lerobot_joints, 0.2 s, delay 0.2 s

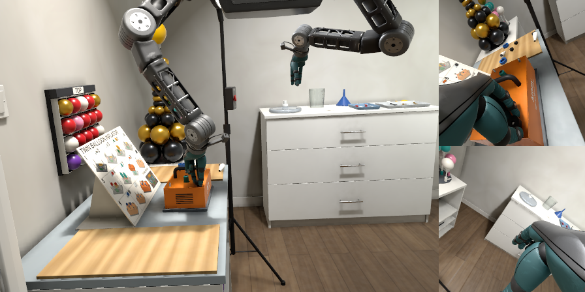R joints 5 43 -47 134 0 -83 61, 370 -139 394, 0 0 -100, 100 -1 0, 96, tips 15 -12 123, 21 106 124, 4 106 125, -13 107 122. L joints -50 34 -54 80 -81 -62 147, -112 264 105, -1 1 -100, -91 -41 0, 17, tips 16 -28 124, 24 -58 125, 6 -60 125, -10 -40 63. Torso joints 645. Base. Camera -1239 100 476, 97 7 -22, 6 -100 -6
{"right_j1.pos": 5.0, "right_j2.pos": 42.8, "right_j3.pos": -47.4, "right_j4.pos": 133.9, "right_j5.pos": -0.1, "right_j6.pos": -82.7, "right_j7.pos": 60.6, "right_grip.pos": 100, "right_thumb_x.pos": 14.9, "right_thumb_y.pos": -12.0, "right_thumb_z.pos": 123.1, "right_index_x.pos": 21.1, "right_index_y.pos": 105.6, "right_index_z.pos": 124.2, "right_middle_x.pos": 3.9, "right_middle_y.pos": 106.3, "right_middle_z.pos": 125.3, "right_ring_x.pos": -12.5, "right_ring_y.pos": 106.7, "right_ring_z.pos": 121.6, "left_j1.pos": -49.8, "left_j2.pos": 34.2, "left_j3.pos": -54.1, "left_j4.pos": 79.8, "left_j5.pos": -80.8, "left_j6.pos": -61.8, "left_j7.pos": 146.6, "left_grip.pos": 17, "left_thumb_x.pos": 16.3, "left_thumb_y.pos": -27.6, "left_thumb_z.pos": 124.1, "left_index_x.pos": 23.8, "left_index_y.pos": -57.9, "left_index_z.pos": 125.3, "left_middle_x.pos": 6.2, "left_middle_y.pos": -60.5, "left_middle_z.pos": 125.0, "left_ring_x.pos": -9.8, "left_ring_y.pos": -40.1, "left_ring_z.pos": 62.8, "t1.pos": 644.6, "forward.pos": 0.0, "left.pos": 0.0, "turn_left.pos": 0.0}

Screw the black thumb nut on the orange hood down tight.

{"right_j1.pos": 5.0, "right_j2.pos": 42.8, "right_j3.pos": -47.4, "right_j4.pos": 133.9, "right_j5.pos": -0.1, "right_j6.pos": -82.7, "right_j7.pos": 60.6, "right_grip.pos": 100, "right_thumb_x.pos": 14.9, "right_thumb_y.pos": -12.0, "right_thumb_z.pos": 123.1, "right_index_x.pos": 21.1, "right_index_y.pos": 105.6, "right_index_z.pos": 124.3, "right_middle_x.pos": 3.9, "right_middle_y.pos": 106.3, "right_middle_z.pos": 125.3, "right_ring_x.pos": -12.6, "right_ring_y.pos": 106.7, "right_ring_z.pos": 121.6, "left_j1.pos": -41.0, "left_j2.pos": 47.6, "left_j3.pos": -66.8, "left_j4.pos": 80.3, "left_j5.pos": -101.8, "left_j6.pos": -45.9, "left_j7.pos": 132.1, "left_grip.pos": 2, "left_thumb_x.pos": 14.2, "left_thumb_y.pos": -38.7, "left_thumb_z.pos": 120.9, "left_index_x.pos": 22.8, "left_index_y.pos": -50.9, "left_index_z.pos": 123.3, "left_middle_x.pos": 6.2, "left_middle_y.pos": -53.4, "left_middle_z.pos": 122.1, "left_ring_x.pos": -9.8, "left_ring_y.pos": -40.1, "left_ring_z.pos": 58.6, "t1.pos": 644.7, "forward.pos": -0.2, "left.pos": 0.0, "turn_left.pos": 0.0}
